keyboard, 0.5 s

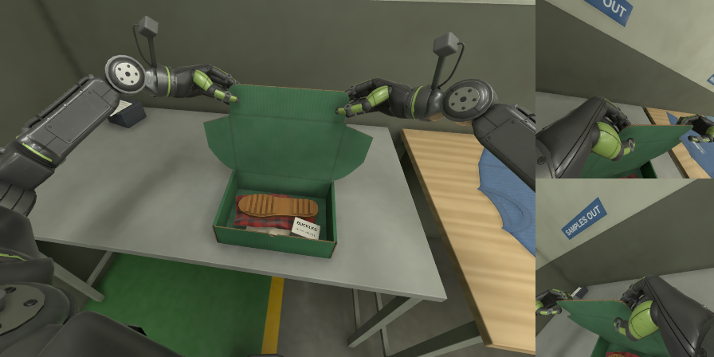R 163 266 486, -89 44 12, 14 1 99, 23, tips 15 26 124, 21 63 125, 4 65 125, -13 66 121, -28 67 110. L -75 260 526, 89 44 -13, -15 0 -99, 19, tips 15 -28 124, 21 -61 126, 4 -63 125, -13 -62 122, -28 -67 109. Base. Head 21 46. Camera 597, 0 72 70, 100 0 0

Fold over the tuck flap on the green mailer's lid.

R> x14 thumb 0 4 1 index 0 -9 0 middle 0 -7 1 ring 0 -6 0 little 0 -10 0 L> x17 thumb 0 -6 0 index 0 8 0 middle 0 8 0 ring 0 9 0 little 0 9 0
